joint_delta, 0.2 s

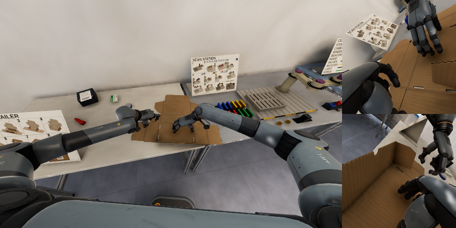R joints 49 44 -67 89 95 -50 -53, 533 -50 25, 0 2 -100, -4 100 2, 96, tips 17 -12 122, 29 106 123, 6 106 125, -18 107 121. L joints 29 62 -59 108 43 -29 16, 564 162 55, 14 -5 -99, -71 69 -13, 28, tips 17 -16 108, 27 -77 109, 6 -44 75, -13 -40 67. Torso joints 715. Base. Head 4 50. Camera 129 5 665, 64 4 -76, 6 -100 0

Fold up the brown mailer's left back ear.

R506486507468511491485500t500499500i500500500m500500500r500500500 L619498417415773544259501t500500500i500500500m500500500r500500500 B500500500
